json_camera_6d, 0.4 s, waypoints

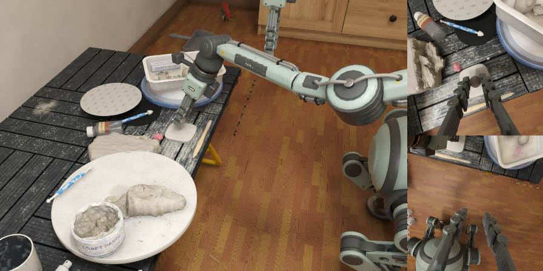R 170 -229 986, 1 78 63, 28 -60 75, 37. L -58 -52 1044, -35 60 71, 44 -56 70, 23. Camera 972, -1 -78 -63
{"right": {"position": [0.170, -0.229, 0.986], "rotation": [-0.959, -0.172, 0.225, 0.283, -0.602, 0.747], "gripper": 0.037}, "left": {"position": [-0.058, -0.052, 1.044], "rotation": [-0.823, -0.564, 0.069, 0.444, -0.564, 0.696], "gripper": 0.023}}

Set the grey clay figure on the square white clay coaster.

{"right": {"position": [0.170, -0.229, 0.986], "rotation": [-0.959, -0.172, 0.225, 0.283, -0.601, 0.747], "gripper": 0.037}, "left": {"position": [-0.058, -0.048, 1.047], "rotation": [-0.824, -0.562, 0.066, 0.442, -0.566, 0.697], "gripper": 0.022}}
